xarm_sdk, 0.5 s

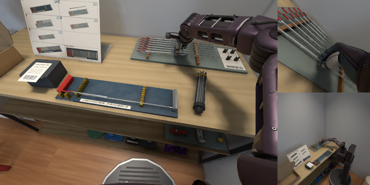R 681 -182 790, 0 0 -100, 98 -18 0, 1, tips 13 32 104, 20 45 106, 6 46 106, -8 33 53, -18 33 47. Base. Head 2 52. Camera 127 1 1147, 61 2 -79, 4 -100 0
arm.set_servo_cartesian([681.4, -181.6, 789.7, 180.0, 0.0, 79.7])
arm.set_gripper_position(12)
arm.move_thumb(12.7, 31.8, 104.5)
arm.move_index(19.8, 45.3, 105.8)
arm.move_middle(5.5, 45.8, 105.6)
arm.move_ring(-8.0, 33.4, 52.9)
arm.move_little(-18.2, 33.1, 47.4)
base.move(0.0, 0.0, 0.0)
head.move(2.0, 52.0)

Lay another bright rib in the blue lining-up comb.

arm.set_servo_cartesian([681.3, -181.0, 843.5, 180.0, 0.0, 79.7])
arm.set_gripper_position(0)
arm.move_thumb(13.3, 35.5, 103.4)
arm.move_index(19.5, 42.0, 105.1)
arm.move_middle(5.4, 44.5, 105.0)
arm.move_ring(-8.1, 33.5, 53.6)
arm.move_little(-18.1, 33.1, 47.3)
base.move(-0.2, -0.1, 0.0)
